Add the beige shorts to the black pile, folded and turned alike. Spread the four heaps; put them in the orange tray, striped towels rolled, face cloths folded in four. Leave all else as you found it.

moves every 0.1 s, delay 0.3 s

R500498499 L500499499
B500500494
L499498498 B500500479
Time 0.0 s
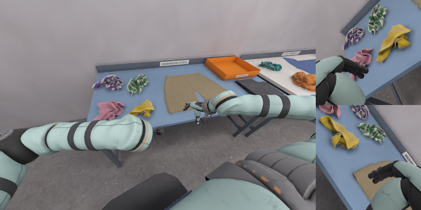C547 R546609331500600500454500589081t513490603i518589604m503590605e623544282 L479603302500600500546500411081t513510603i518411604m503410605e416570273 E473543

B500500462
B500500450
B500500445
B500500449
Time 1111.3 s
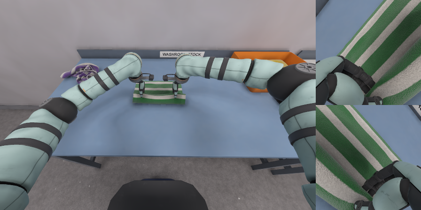C553 R523610349499593463502537593014t513526604i518552606m504552605e581545298 L477610350500593462498462407013t513475604i517450605m503449605e421572295 E500540

R500503508493500500500 L500503507493500500500
R500503506496500500500 L500502506496500500500
R500502504499500500500 L500502504499500500500
R500502503499500500500 L500501503499500500500
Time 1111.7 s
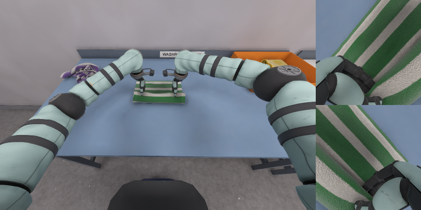C553 R523611353499587451502549587014t513526604i518552606m504552605e575548300 L477612354499587452498452413013t513475604i517450605m503449605e429569297 E500540

R501502503 L500501503
L500501501
hold
Lt500499500
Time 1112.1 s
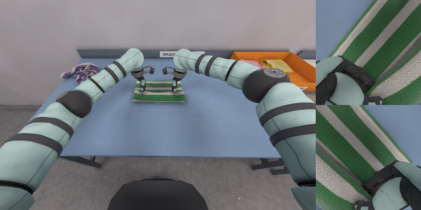C553 R523613355499585447502553585014t513526604i518552606m504552605e570551301 L477613356499585447498447415013t513475604i517450605m503449605e434568298 E500540

hold
hold
hold
R500499501501500500500 L500499501501500500500
R500499503502500500500 L500499503502500500500
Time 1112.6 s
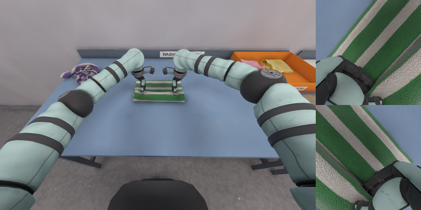C553 R523614356499585447502553585014t513526604i518552606m504552605e569551301 L477614357499585447498447415013t513475604i517450605m503449605e435568299 E500540

R500499502
hold
L500498499
hold
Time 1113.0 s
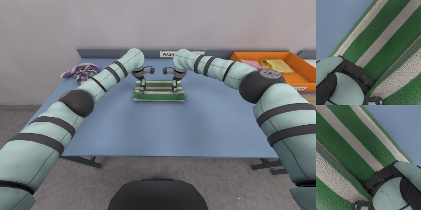C553 R523614357499586448502552586014t513526604i518552606m504552605e569551301 L477614358499586448498448414013t513475604i517450605m503449605e435568299 E500540

hold
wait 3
L499499497
hold
L500498498
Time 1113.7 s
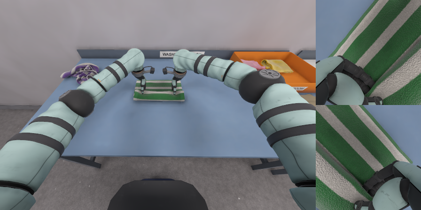C553 R523614357499586448502552586014t513526604i518552606m504552605e568551301 L477614359499586448498448414013t513475604i517450605m503449605e436568299 E500540

L500498498
hold
Rt499500500i500501499m500501500
R500498499t499492501i500508500m500509501
R500497500502500500500t499483501i500518501m500517501
R500497500504500500500t500481500i500520500m500517500
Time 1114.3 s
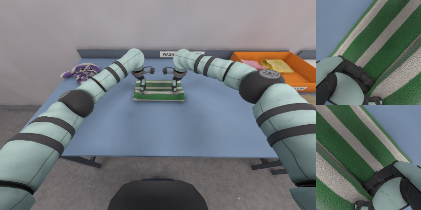C553 R523614357499586448502552586014t513526604i518552606m504552605e568551301 L477614358499586448498448414013t513475604i517450605m503449605e435568299 E500540

R500496499507500500500t500482499m500514499
R500495498510500500500t500490499m500508499
R501494499511500500500t500496500e512492497
R501493499512500499500
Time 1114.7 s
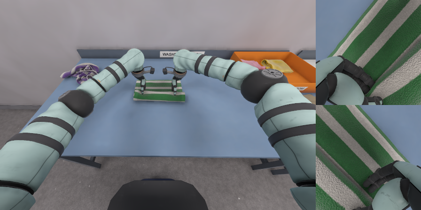C553 R523614358499588452502548588046t512510605i518569606m504568606e569551301 L477614358499586448498448414013t513475604i517450605m503449605e435568299 E500540

R500492497514500499500t500501500
R499491496515500500500
R500490496514500500500
R500488494512500500500
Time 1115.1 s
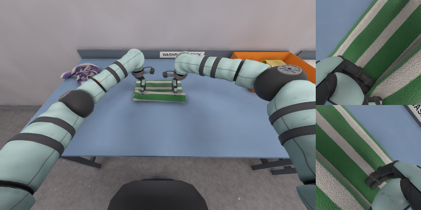C553 R523612358500595469502531595058t512504605i518574605m504574605e576547300 L477614358499586448498448414013t513475604i517450605m503449605e435568299 E500540

R500487493510500500500
R500487493510500500500
R499489491511500499500
R500492487512500499500
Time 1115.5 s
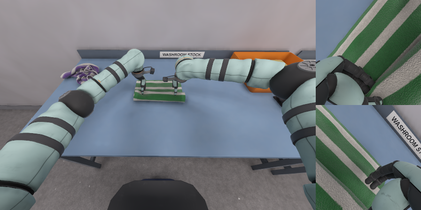C553 R523608357500599489502511599057t512505604i518574605m504574605e582543297 L477614358499586448498448414013t513475604i517450605m503449605e435568299 E500540

R499494483514500500500
R500495481514500500500
R500497482514500499500
R499500485514500499500
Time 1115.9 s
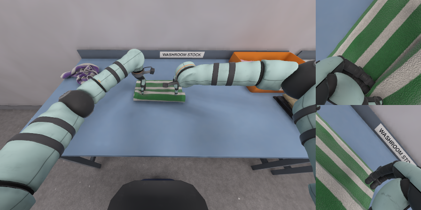C553 R523604354500600507502493600057t512505604i518574605m504574605e587541295 L477614358499586448498448414013t513475604i517450605m503449605e435568299 E500540

R499502488513500500500
R499503488513500500500e499511501
R499503489512500499500
R499505492511500499500
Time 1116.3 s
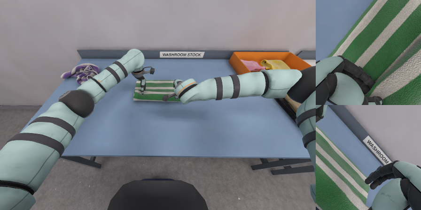C553 R523603347501596529502471596057t512505604i518574605m504574605e591543294 L477614359499586448498448414013t513475604i517450605m503449605e435568299 E500540

R500507494510500500500
R500508495509500500500
R500506496507500500500
R499502497
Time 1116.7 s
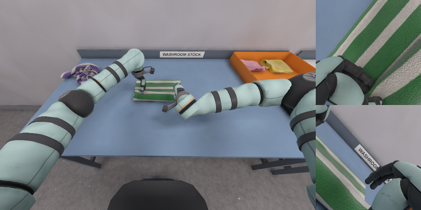C553 R523605344501589546502454589057t512505604i518574605m504574605e591548294 L477614358499586448498448414013t513475604i517450605m503449605e435568299 E500540

hold
hold
hold
R500503500
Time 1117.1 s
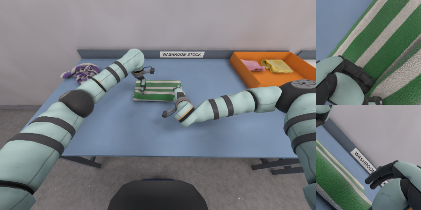C553 R523608343501585553502447585057t512505604i518574605m504574605e591554294 L477614358499586448498448414013t513475604i517450605m503449605e435568299 E500540

R500507502
R500508502e496503501
R500508502e496503501
R500508501e496505501
R500508501e496505501
